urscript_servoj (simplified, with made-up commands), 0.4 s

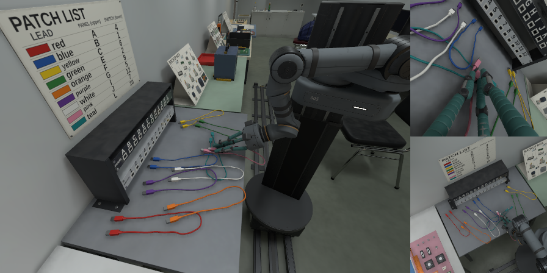R joints -60 130 89 116 31 -105 122, 308 -318 24, 32 -82 -47, 17 -44 88, 16. Torso joints 820. Base. Camera 843 -49 576, -66 -41 -63, -52 86 -1
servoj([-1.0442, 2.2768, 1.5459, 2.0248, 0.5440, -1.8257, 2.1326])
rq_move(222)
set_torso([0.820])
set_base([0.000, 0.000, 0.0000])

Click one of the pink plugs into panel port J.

servoj([-0.9602, 2.2295, 1.5094, 2.0745, 0.4803, -1.7512, 2.0808])
rq_move(254)
set_torso([0.832])
set_base([0.000, 0.000, 0.0002])
